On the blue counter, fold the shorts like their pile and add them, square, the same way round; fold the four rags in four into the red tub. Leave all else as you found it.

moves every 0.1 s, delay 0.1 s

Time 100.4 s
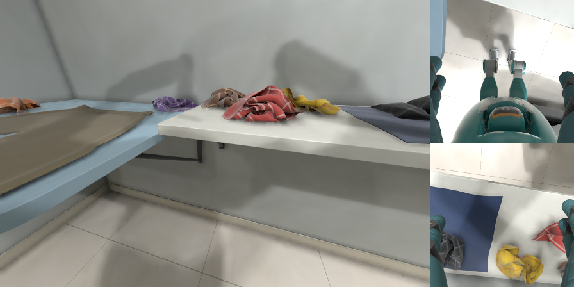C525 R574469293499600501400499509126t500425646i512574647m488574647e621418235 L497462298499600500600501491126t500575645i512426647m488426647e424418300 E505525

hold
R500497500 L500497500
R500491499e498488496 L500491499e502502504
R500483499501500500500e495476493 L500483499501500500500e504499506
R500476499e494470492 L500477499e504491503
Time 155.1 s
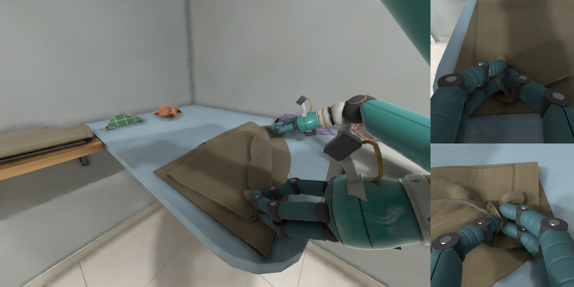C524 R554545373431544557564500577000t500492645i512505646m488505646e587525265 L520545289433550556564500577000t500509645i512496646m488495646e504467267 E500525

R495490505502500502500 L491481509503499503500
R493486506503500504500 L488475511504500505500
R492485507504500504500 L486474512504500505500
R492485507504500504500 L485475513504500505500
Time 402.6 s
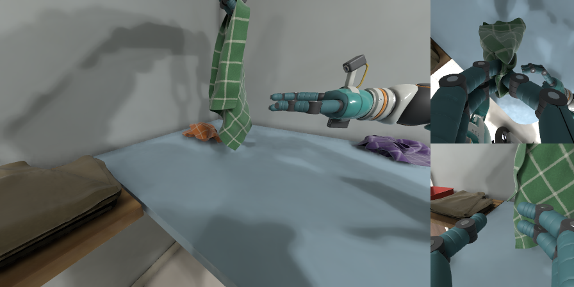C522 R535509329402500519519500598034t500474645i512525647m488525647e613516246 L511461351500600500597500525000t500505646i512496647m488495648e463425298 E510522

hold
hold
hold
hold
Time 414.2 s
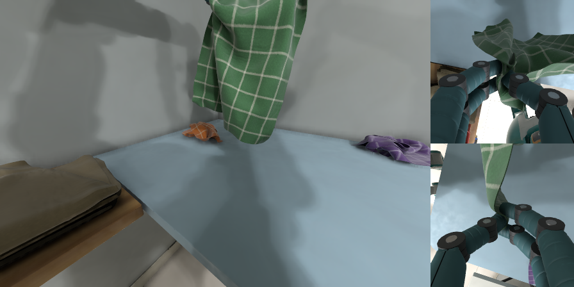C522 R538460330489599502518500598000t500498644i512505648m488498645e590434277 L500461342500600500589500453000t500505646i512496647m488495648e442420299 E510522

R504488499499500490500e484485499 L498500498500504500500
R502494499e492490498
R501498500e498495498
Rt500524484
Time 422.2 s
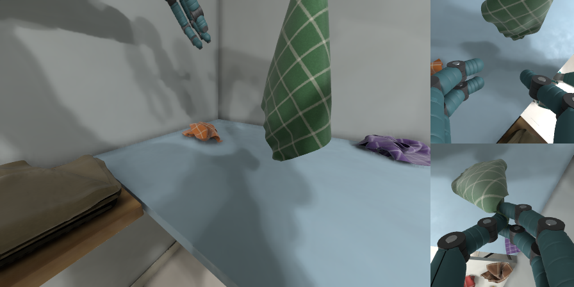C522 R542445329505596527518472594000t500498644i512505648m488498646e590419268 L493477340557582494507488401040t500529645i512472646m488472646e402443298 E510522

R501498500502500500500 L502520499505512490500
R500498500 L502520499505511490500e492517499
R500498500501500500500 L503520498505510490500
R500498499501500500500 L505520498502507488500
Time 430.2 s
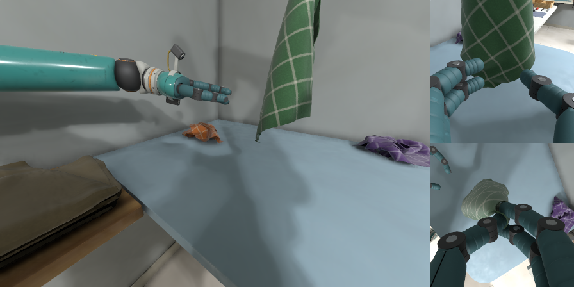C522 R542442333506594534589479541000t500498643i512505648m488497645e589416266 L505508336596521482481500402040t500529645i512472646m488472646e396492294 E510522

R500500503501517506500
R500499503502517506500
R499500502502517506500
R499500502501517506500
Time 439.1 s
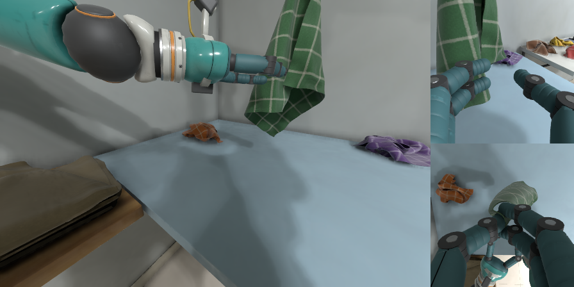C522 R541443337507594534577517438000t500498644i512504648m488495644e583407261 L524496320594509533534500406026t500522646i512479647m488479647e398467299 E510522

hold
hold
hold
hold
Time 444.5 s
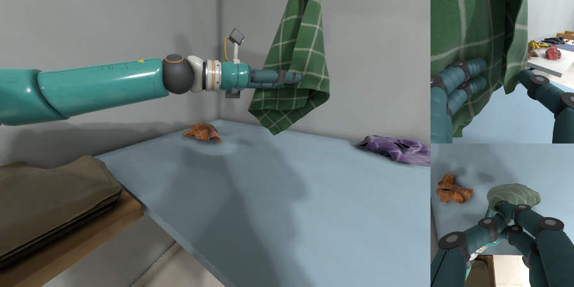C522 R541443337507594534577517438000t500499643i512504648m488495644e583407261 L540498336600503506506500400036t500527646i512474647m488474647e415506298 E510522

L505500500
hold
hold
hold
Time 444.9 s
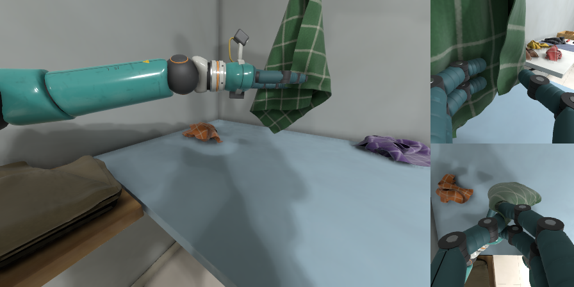C522 R541443337507594534577517438000t500499643i512504648m488495644e583407261 L542498336600503506506500400036t500527646i512474647m488474647e417506299 E510522

L500500500
hold
hold
hold
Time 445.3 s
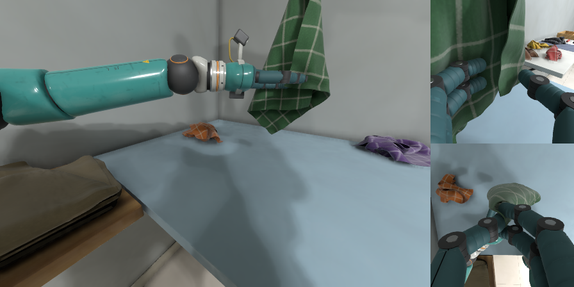C522 R541443337507594534577517438000t500499643i512504648m488495644e583407261 L542498336600503506506500400036t500527646i512474647m488474647e417506299 E510522

hold
hold
hold
hold
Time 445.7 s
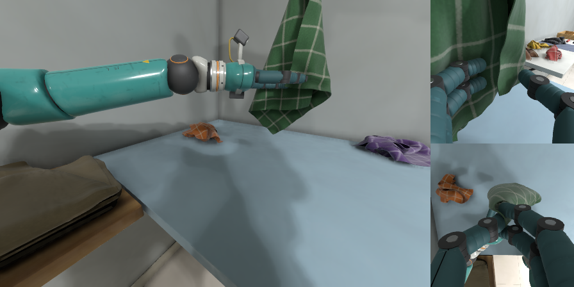C522 R541443337507594534577517438000t500499643i512504648m488495644e583407261 L542498336600503506506500400036t500527646i512474647m488474647e417506299 E510522

hold
hold
hold
hold
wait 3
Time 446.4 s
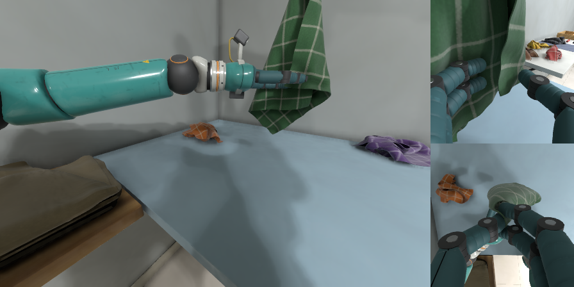C522 R541443337507594534577517438000t500499643i512504648m488495644e583407261 L542498336600503506506500400036t500527646i512474647m488474647e417506299 E510522

hold
L502500499
L504500498
L503500498
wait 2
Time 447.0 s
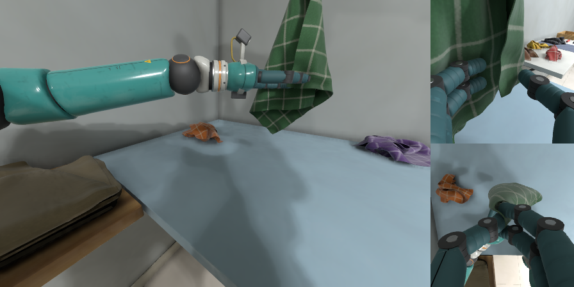C522 R541443337507594534577517438000t500499643i512504648m488495644e583407261 L543498335600503506506500400036t500527646i512474647m488474647e418505299 E510522

hold
hold
hold
Lt500495500i500506500m500505500
hold
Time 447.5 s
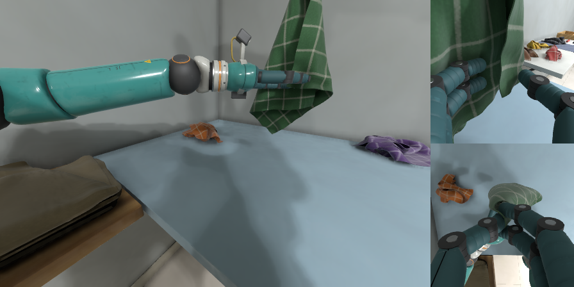C522 R541443337507594534577517438000t500499643i512504648m488495644e583407261 L543498335600503506506500400036t500527646i512474647m488474647e418505299 E510522

Lt500495500i500506500m500505500
Lt500495500i500506500m500505500
Lt500495500i500506500m500505500
Lt500495500i500506500m500505500
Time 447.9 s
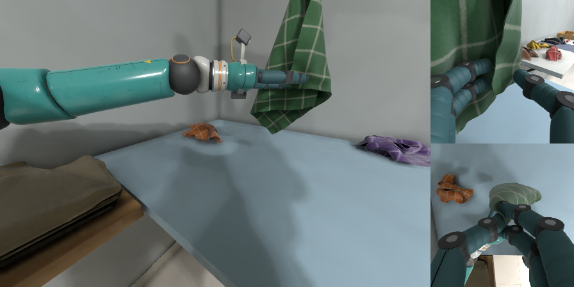C522 R541443337507594534577517438000t500499643i512504648m488495644e583407261 L543499335600503506506500400022t500520646i512482647m488480647e418505299 E510522

Lt500495500i500506500m500505500
Lt500495500i500506500m500505500
Lt500495500i500506500m500505500
Lt500495500i500506500m500505500
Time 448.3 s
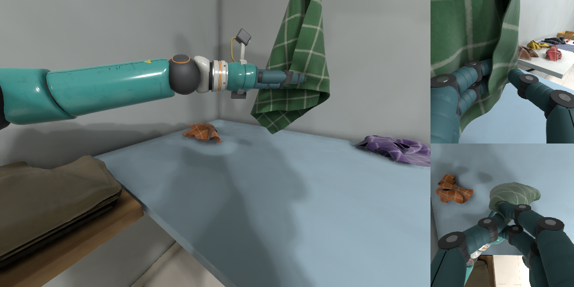C522 R541443337507594534577517438000t500498643i512504648m488495644e583407261 L543499335600503506506500400010t500514646i512489647m488486647e418505299 E510522

Lt500495500i500506500m500505500
Lt500495500i500506500m500505500
Lt500495500i500507499m500505500
Lt500495500m500506500
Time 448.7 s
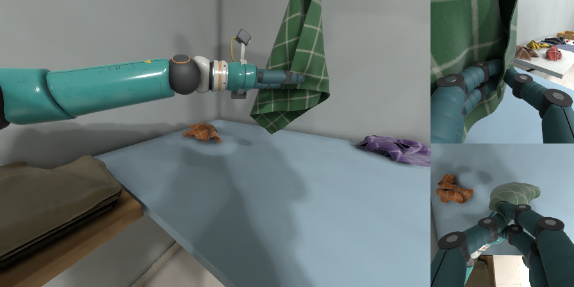C522 R541443337507594534577517438000t500499643i512504648m488495644e583407261 L543499335600503506506500400000t500509646i512495647m488492647e418505299 E510522

Lt500494500m500506500
Lt500493499m500506499
Lt500488495i500511496m500509496
Lt500478487i500520490m500518491
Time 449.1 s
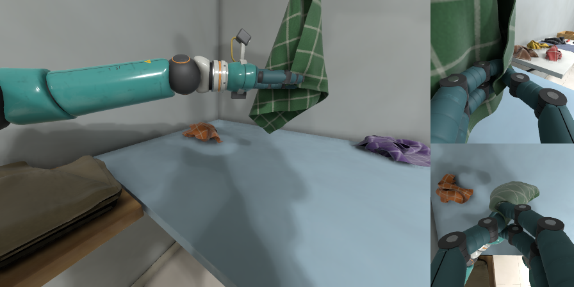C522 R541443337507594534577517438000t500499643i512504648m488495644e583407261 L543498335600503506506500400000t500507647i512495648m488494648e418505299 E510522

Lt500469478i500527484m500525485
Lt500470480
Lm500521487
Lt500473482i500525486m500519489
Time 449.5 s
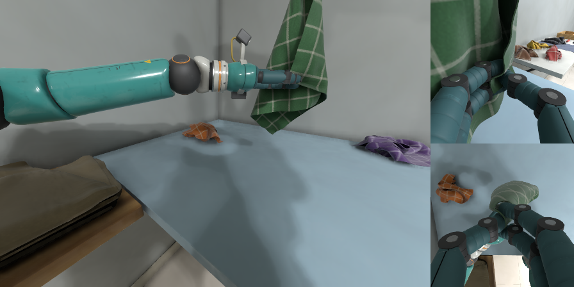C522 R541443337507594534577517438000t500499643i512504648m488495644e583407261 L543499335600503506506500400000t500503645i512497647m488500645e418505299 E510522

hold
hold
hold
hold
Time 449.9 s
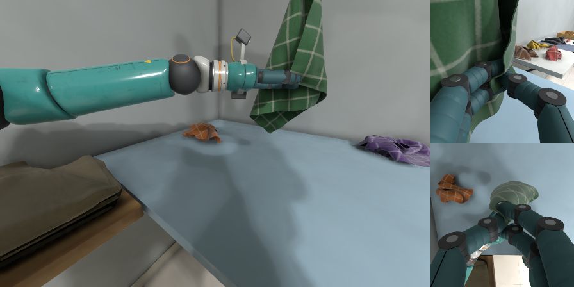C522 R541443337507594534577517438000t500499643i512504648m488495644e583407261 L543499335600503506506500400000t500503645i512497647m488501645e418505299 E510522

hold
hold
hold
hold
hold
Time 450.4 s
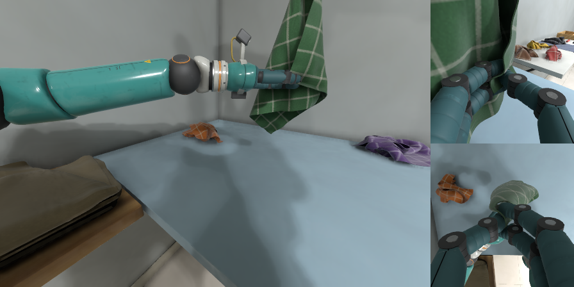C522 R541443337507594534577517438000t500499643i512504648m488495644e583407261 L543499335600503506506500400000t500503645i512497647m488501645e418505299 E510522

hold
Lt500474482i500524486m500518489
Lt500485490i500513492m500508495
Lt500506498i500494498m500490500
Lt500518500i500482499m500481501
Lt500522502i500479500m500481502
Lt500521502i500481500m500478502
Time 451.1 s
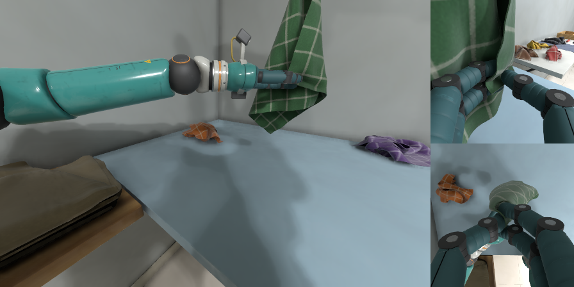C522 R541443337507594534577517438000t500499643i512504648m488495644e583407261 L543498335600503506506500400006t500512644i512489646m488490645e418505299 E510522

Lt500508501i500492501m500490501
Lt500501500i500498500m500496500
Lm500502500
Lt500492498i500506499m500507499
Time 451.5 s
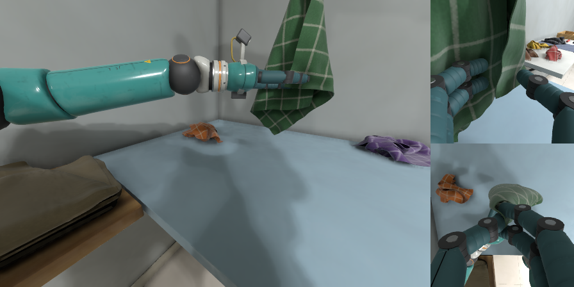C522 R541443337507594534577517438000t500499643i512504648m488495644e583407261 L543499335600503506506500400031t500525645i512477646m488477646e418505299 E510522

Lt500486495i500510497m500512497
Lt500486495i500511497m500511497
Lt500493498i500506498m500507498
Lt500501502i500501501m500501501
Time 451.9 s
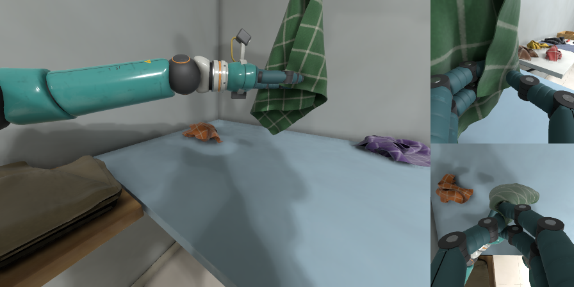C522 R541443337507594534577517438000t500499643i512504648m488495644e583407261 L543499335600503506506500400007t500511641i512486644m488488644e418505299 E510522

hold
Lt500503503i500498502m500498502
Lt500502501
Lt500502501
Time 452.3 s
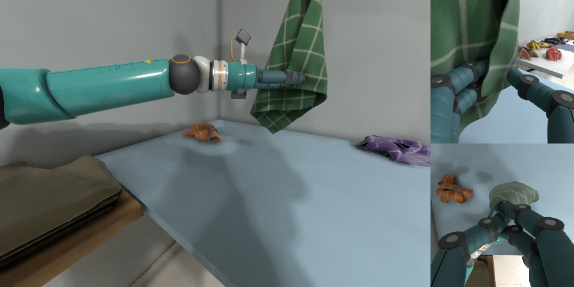C522 R541443337507594534577517438000t500499643i512504648m488495644e583407261 L543499335600503506506500400011t500514644i512485645m488487645e418505299 E510522

hold
L495500499
L488500497t500501501
L480500495i500499501m500499501
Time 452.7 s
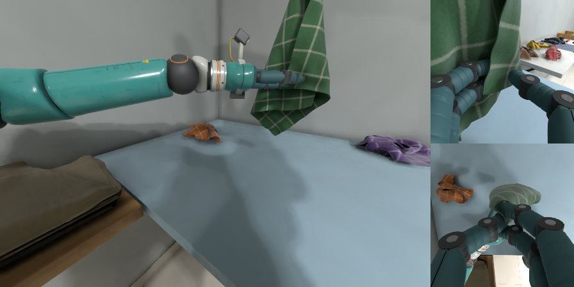C522 R541443337507594534577517438000t500499643i512504648m488495644e583407261 L541499335600503506506500400013t500516645i512485646m488487646e417505299 E510522

L474499493t500503501i500498501m500496501
L471499489500499501500t500507501i500494501m500492501
L472500484500498501500t500506500
L473500482500497500500
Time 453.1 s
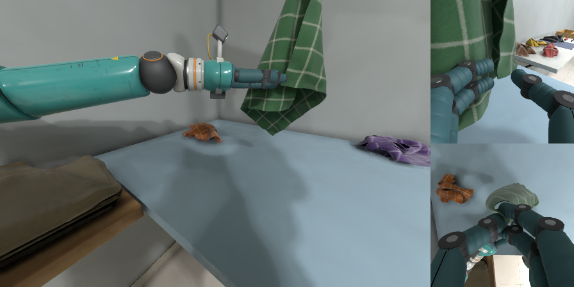C522 R541443337506594534577517438000t500499643i512504648m488495644e583407261 L530498331600504508508500400022t500520646i512481647m488482647e407505295 E510522

L474500482500496500500
L474499482500496501500t500501500
L474500481500497501500
L478500483500497500500
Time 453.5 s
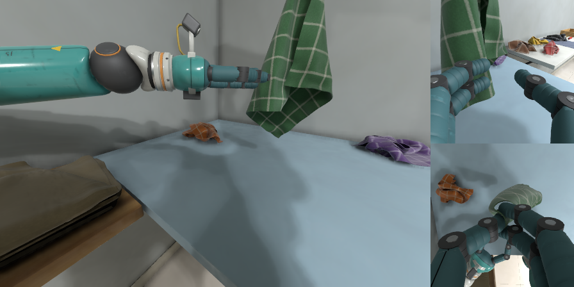C522 R541443337506594534577517438000t500499643i512504648m488495644e583407261 L518498323599505513513500401027t500523645i512479647m488479647e392499288 E510522

L484500488500498500500
L491500494
L497500498500500500500
hold
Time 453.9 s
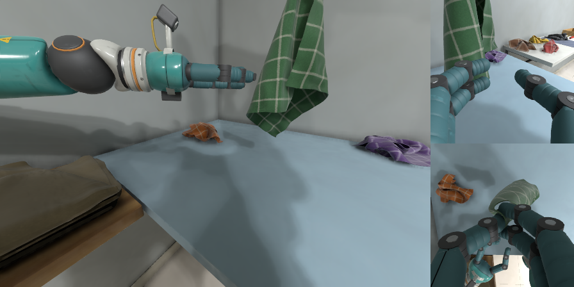C522 R541443337507594534577517438000t500499643i512504648m488495644e583407261 L512498318599505516516500401027t500523645i512479647m488479647e384496282 E510522

hold
hold
hold
hold
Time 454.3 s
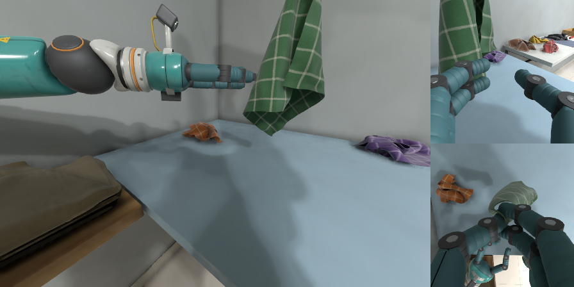C522 R541443337507594534577517438000t500499643i512504648m488495644e583407261 L512498318599505516516500401027t500523645i512479647m488479647e384496282 E510522

hold
hold
hold
hold
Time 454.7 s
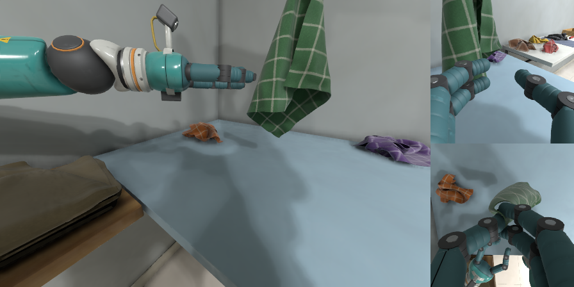C522 R541443337507594534577517438000t500499643i512504648m488495644e583407261 L512498318599505516516500401027t500523645i512479647m488479647e384496282 E510522

hold
hold
hold
hold
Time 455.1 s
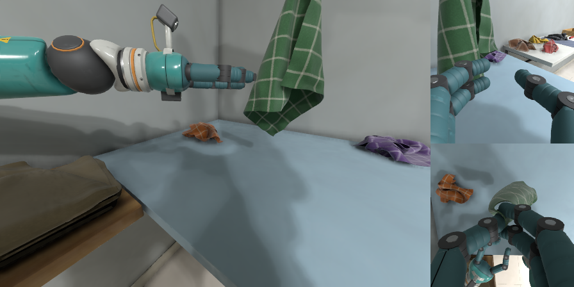C522 R541443337507594534577517438000t500499643i512504648m488495644e583407261 L512498318599505516516500401027t500523645i512479647m488479647e384496282 E510522

hold
hold
hold
hold
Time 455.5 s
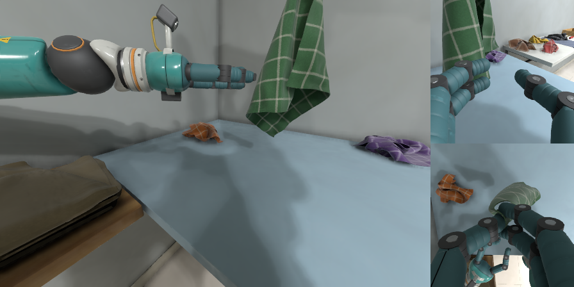C522 R541443337507594534577517438000t500499643i512504648m488495644e583407261 L512498318599505516516500401027t500523645i512479647m488479647e384496282 E510522

hold
hold
hold
hold
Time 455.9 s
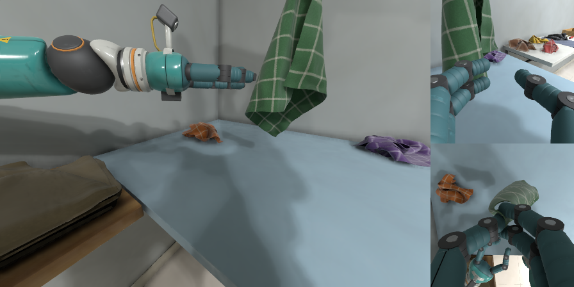C522 R541443337507594534577517438000t500499643i512504648m488495644e583407261 L512498318599505516516500401027t500523645i512479647m488479647e384496282 E510522

hold
hold
R500500500500497499500
R500500500499492497500
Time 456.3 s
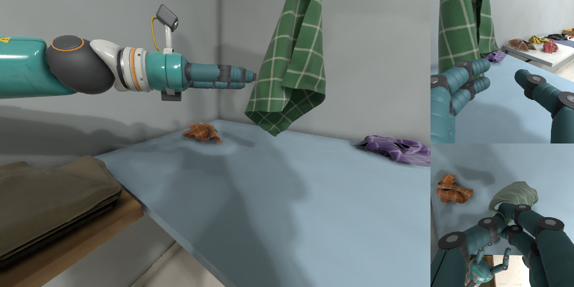C522 R541443337507594534577517439000t500499643i512504648m488495644e583407261 L512498318599505516516500401027t500523645i512479647m488479647e384496282 E510522

R500500500499487496500
R500500500499484495500
R500499500499483494500
R500500500498482493500
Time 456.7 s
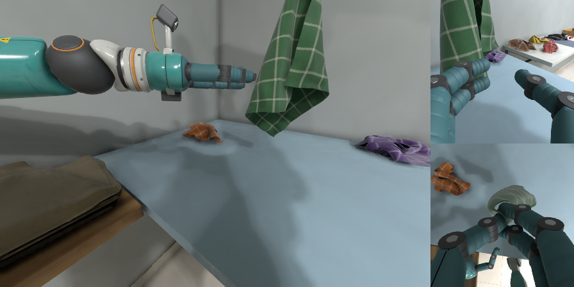C522 R541442337506594534589511456000t500499643i512504648m488495644e583408261 L512498318599505516516500401027t500523645i512479647m488479647e384496282 E510522

R500500500498482493500
R500500500499482494500
R500500500499482494500
R500500500499483494500e499500500
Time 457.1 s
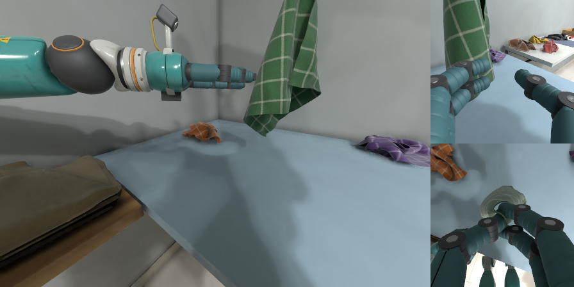C522 R541442337506594534598500482000t500499643i512504648m488495644e584409262 L512498318599505516516500401027t500523645i512479647m488479647e384496282 E510522

R499500500498483494500
R499500500498482494500 L500500500
R500499500499482494500
R501500500499483494500
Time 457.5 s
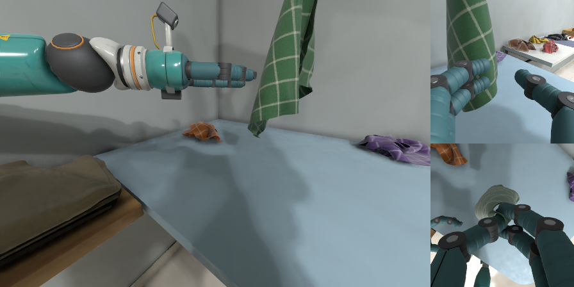C522 R541442337506594534599491509000t500499643i512504648m488495644e584409263 L512498318599505516516500401027t500523645i512479647m488479647e384495283 E510522

R500500500499483494500
R500500500499482494500
R500500500499482493500
R500500500499483493500e499499500
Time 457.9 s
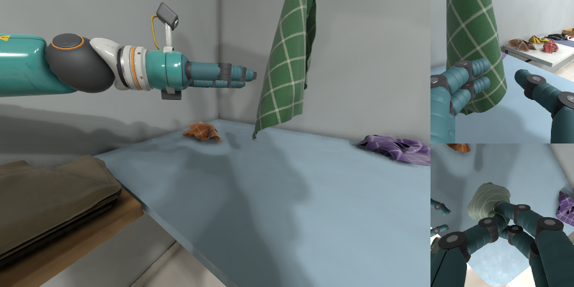C522 R541442337506594534592482535000t500499643i512504648m488495644e584410264 L512498318599505516516500401027t500523645i512479647m488479647e384495283 E510522

R499500500498483494500
R499500500498482494500
R500501500499482494500
R501500500499483494500
